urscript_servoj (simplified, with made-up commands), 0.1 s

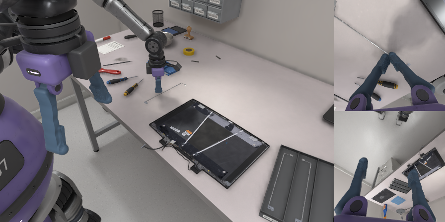R joints 113 3 -83 89 -67 98 -90, 372 61 379, 0 0 -100, 0 100 0, 100. L joints 43 103 -83 101 93 -51 23, 261 618 35, 0 0 -100, 42 -91 0, 0. Torso joints 318. Camera 584 -139 613, -27 71 -65, 94 34 -1
right: servoj([1.9733, 0.0451, -1.4467, 1.5620, -1.1661, 1.7061, -1.5711])
right: rq_move(0)
left: servoj([0.7557, 1.7966, -1.4411, 1.7591, 1.6233, -0.8837, 0.3939])
left: rq_move(255)
set_torso([0.318])

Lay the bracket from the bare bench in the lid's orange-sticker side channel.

left: servoj([0.7451, 1.7774, -1.4534, 1.7436, 1.6167, -0.8612, 0.3976])
